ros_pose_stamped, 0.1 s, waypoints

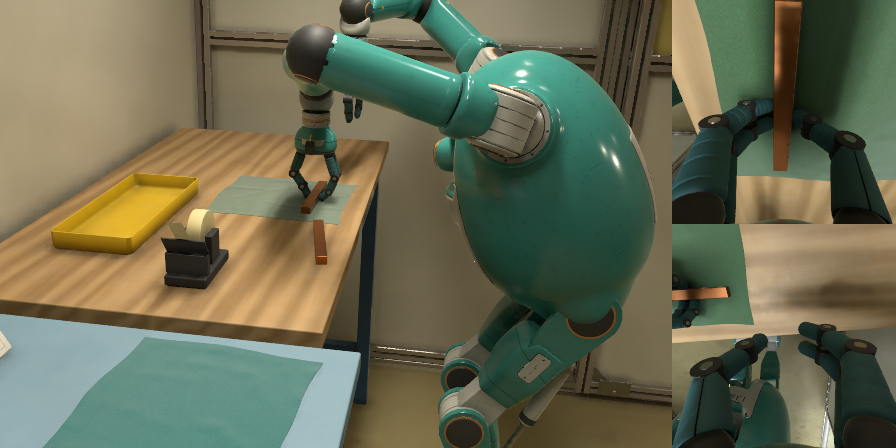R 396 -200 1012, 1 0 -100, -1 -100 -1, 33, tips 0 -26 145, 12 23 146, -12 23 146. L 439 -3 878, 0 0 -100, 100 -1 0, 17, tips 0 16 145, 12 -18 146, -12 -18 147. Base. Camera 147 1428 1364, 16 -92 -36, -98 -18 3
right_pose: {position: {x: 0.3957, y: -0.1997, z: 1.0117}, orientation: {x: -1.000, y: 0.003, z: -0.004, w: 0.002}}
right_gripper: {position: 0.0327}
right_thumb: {thumb_x: 0.0000, thumb_y: -0.0265, thumb_z: 0.1450}
right_index: {index_x: 0.0115, index_y: 0.0233, index_z: 0.1460}
right_middle: {middle_x: -0.0115, middle_y: 0.0233, middle_z: 0.1460}
left_pose: {position: {x: 0.4386, y: -0.0028, z: 0.8781}, orientation: {x: 0.711, y: 0.703, z: -0.001, w: 0.000}}
left_gripper: {position: 0.0174}
left_thumb: {thumb_x: 0.0000, thumb_y: 0.0162, thumb_z: 0.1454}
left_index: {index_x: 0.0115, index_y: -0.0184, index_z: 0.1465}
left_middle: {middle_x: -0.0115, middle_y: -0.0182, middle_z: 0.1465}
base: {forward: 0.0000, left: 0.0000, turn_left: 0.000}

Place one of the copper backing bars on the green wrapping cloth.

right_pose: {position: {x: 0.3955, y: -0.1997, z: 1.0123}, orientation: {x: -1.000, y: 0.003, z: -0.004, w: 0.002}}
right_gripper: {position: 0.0347}
right_thumb: {thumb_x: 0.0000, thumb_y: -0.0271, thumb_z: 0.1452}
right_index: {index_x: 0.0115, index_y: 0.0251, index_z: 0.1462}
right_middle: {middle_x: -0.0115, middle_y: 0.0250, middle_z: 0.1462}
left_pose: {position: {x: 0.4383, y: -0.0027, z: 0.8793}, orientation: {x: 0.710, y: 0.704, z: 0.003, w: -0.004}}
left_gripper: {position: 0.0264}
left_thumb: {thumb_x: 0.0000, thumb_y: 0.0232, thumb_z: 0.1455}
left_index: {index_x: 0.0115, index_y: -0.0239, index_z: 0.1463}
left_middle: {middle_x: -0.0115, middle_y: -0.0237, middle_z: 0.1463}
base: {forward: 0.0003, left: -0.0006, turn_left: 0.000}
